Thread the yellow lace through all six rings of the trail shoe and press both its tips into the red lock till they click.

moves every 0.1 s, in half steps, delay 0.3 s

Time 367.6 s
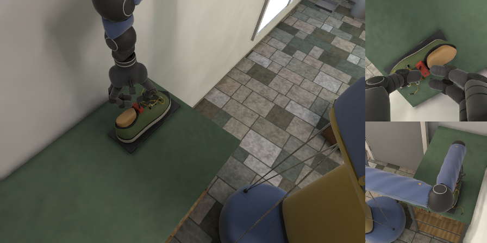C558 R467658370500600500403500476014t500480661i515516660m485516660e528534450

R501512582500452500500
R493524584502450500500e533504531
R491536584502448500500e527506525
R491542580502446500500e525516525
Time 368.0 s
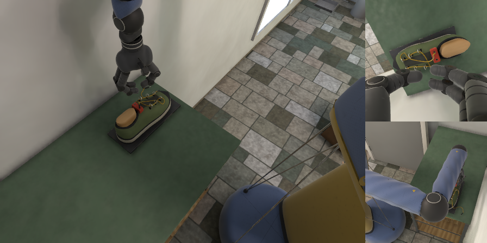C558 R471655384500600499414499450012t500482659i515516660m485516660e538531460

R500554576502452502500e525526525
R506562568500460502500e521528521
R508568556500466502500e516530515
R507570546502470502500e508530508
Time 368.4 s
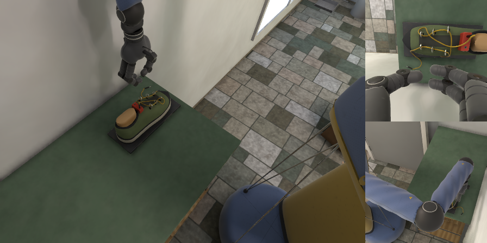C558 R469663402501600500440500420011t500482659i515516660m485516660e544533466

R503572536502478502500e498536502
R497566528500484502500e492538496
R495562520500490502500e488536492
R500556512502494502500
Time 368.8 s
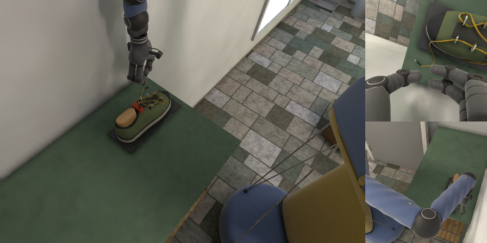C558 R470678416500600500464500407011t500482659i515516660m485516660e548538469

R498538506e494538498
R502532502e502546502
R502514498e502532502
hold
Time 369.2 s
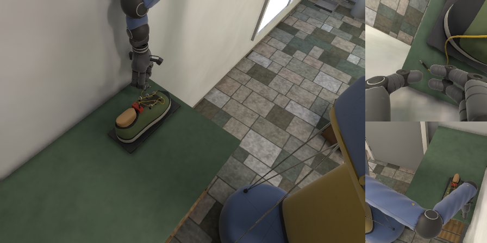C558 R469692421500600500472500404011t500482659i515516660m485516660e546545468

R502496498500500500500
hold
hold
hold
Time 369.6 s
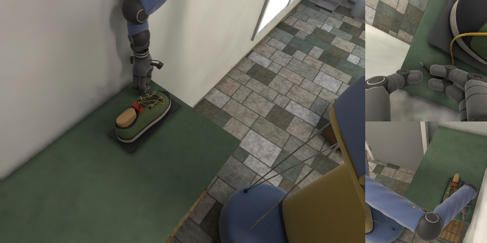C558 R469697422500600500472500404011t500482659i515516660m485516660e546550469

hold
R500502498500502500500
R500508498500504500500
R500512498
R500510498
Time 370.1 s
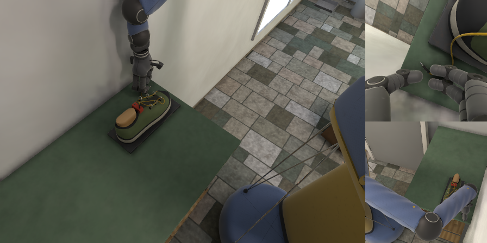C558 R469697422500600500472500404011t500482659i515516660m485516660e546550469

R502508498
R504508498
hold
Rt500504500i500496500m500496500
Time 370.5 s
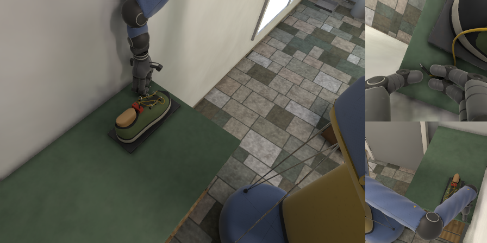C558 R468700422500600500471500404011t500482659i515516660m485516660e545552468

Ri500495500m500495500
hold
Rt500503501i500496501m500496501
Rt500503501i500496501m500496501
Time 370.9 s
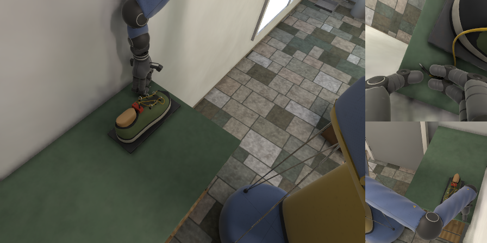C558 R468700422500600500471500404008t500484658i515515659m485514660e545553468

Ri500496501m500496501
Rt500503501i500496501
Rt500501501i500501501m500501501
Rt500501500i500499500m500499500
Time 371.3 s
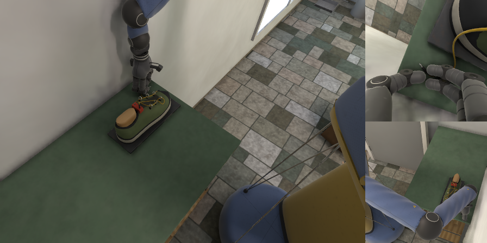C558 R468700422500600500471500404000t500488658i515510659m485509660e545553468

Rt500502499i500498499m500498499
hold
hold
Rt500501500
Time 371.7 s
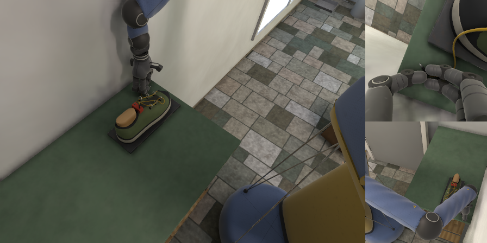C558 R468700422500600500471500404000t500490658i515508659m485507659e545553468

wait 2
R504492498
R504480498
R502464496502506504500
R504454492504512506500m500499500
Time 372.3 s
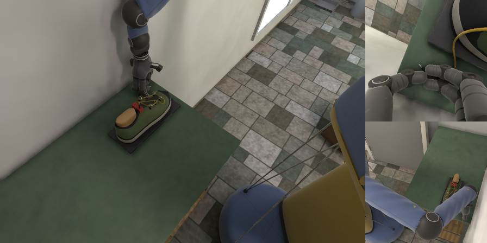C558 R468700422500600500471500404000t500491657i515507659m485506659e545553468

R507446482506522508500e510480508
R507442472508532512500e508480508
R507438464508540514500
R503436460505542516500
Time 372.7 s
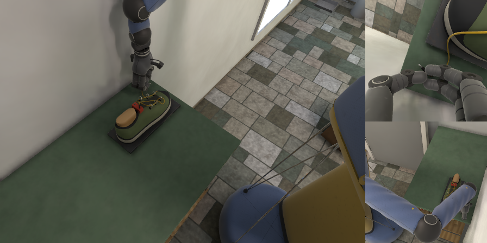C558 R469693421497600502465501407000t500490658i515507659m485506659e548550470

R497434454505542518500
R494438448505542520500t500502499e479478483
R490440442505546522500
R490446440503550526500
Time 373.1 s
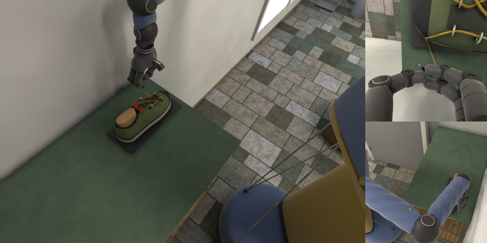C558 R469680413487599509438499421000t500490658i515507659m485505659e550546472

R490454436501554530500
R488464434501554530500
R486476430499546528500e434496438
R486490432499536524500e432484430
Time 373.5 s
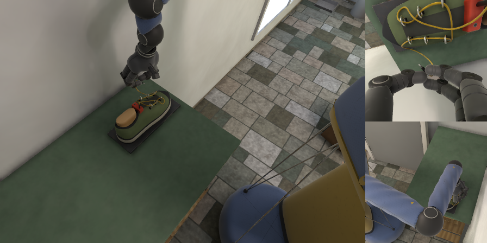C558 R466667401473594519416487448000t500491658i515507659m485505659e545541467

R486496440499526518500e436472428
R484498449500520514500e450486440
R485504466e469506463
R491514478e481516477
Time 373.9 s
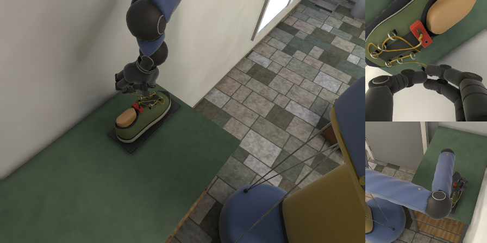C558 R462664387463588529408469477000t500491658i515507659m485505659e531539454

R496510488500500500500e492508490
Re500504500
hold
hold
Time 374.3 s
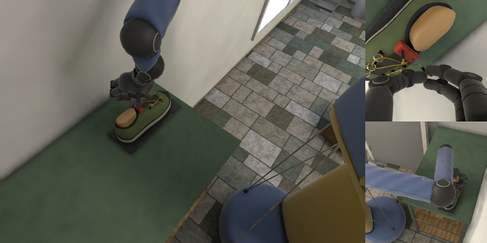C558 R459665381461587531408465483000t500491658i515507659m485505659e522538443

hold
R500498498
hold
hold
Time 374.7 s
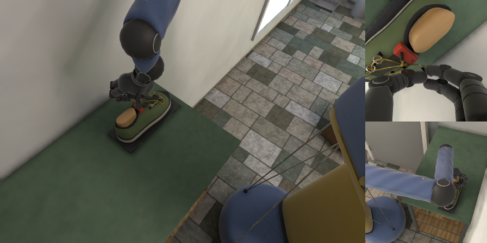C558 R459665381461587531408465483000t500491658i515507659m485505659e522538443

hold
hold
hold
hold
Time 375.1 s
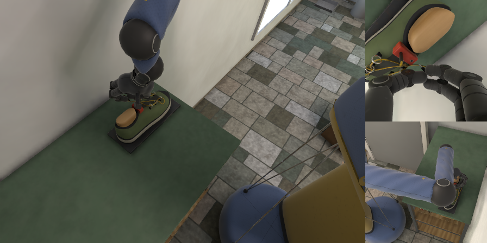C558 R458666381461587531408465483000t500491658i515507659m485505659e522538443

hold
R506500496
R508504494
R510502492
R510498492498500500500
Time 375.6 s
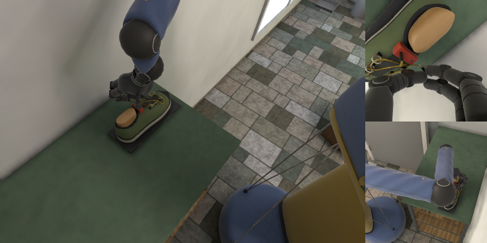C558 R458666381461587531408465483000t500491658i515507659m485505659e522538443

R508492492498500498500
R508490492496500496500
R508490492494500494500
R508490492494500492500
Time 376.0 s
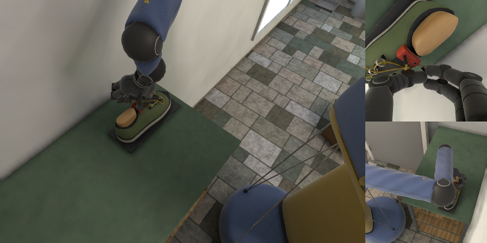C558 R460666380461587531408465483000t500491658i515507659m485505659e522539443

R510492492492500490500
R510494490492500490500
R510496490492500490500i500497499m500499500
R508496490492500490500
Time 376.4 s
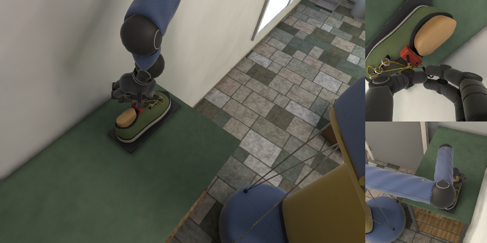C558 R461665379465589527407468484000t500491658i515507660m485505659e523538445

R506496492
R504494496496500496500m500498499
R502488496500500500500
R500484496504500504500
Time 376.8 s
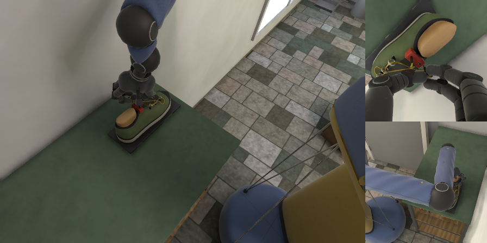C558 R463665378472593522404474486000t500491658i515508660m485505659e525538447

R502484494506500508500
R504486496508496510500t500502499i500497499m500499500
R508490496512488514500e500494500
R512496494513478520500e500500500
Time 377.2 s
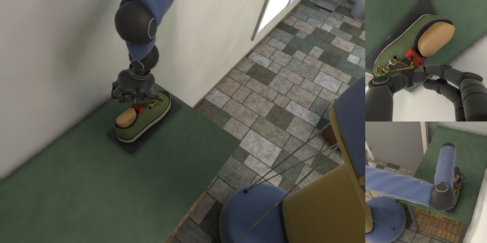C558 R463663377472593522404474486000t500490658i515508660m485505659e525537447

R514500492513474522500e506510508
R516502493511476520500e506516510
R510498494508486512500
R504498496t500503498i500496498m500499499
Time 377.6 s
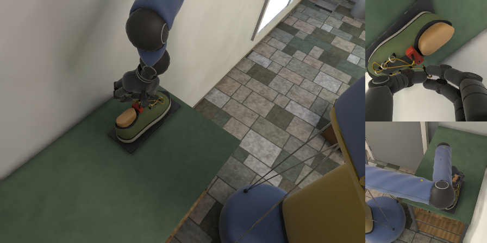C558 R464661377460588526409466475000t500490658i515508660m485505659e524536446

hold
hold
hold
R506498498
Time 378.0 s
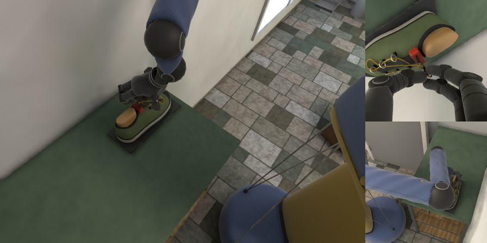C558 R465662376449582526416459463000t500490658i515508660m485505659e524537446

hold
R504500496
R502502496
hold
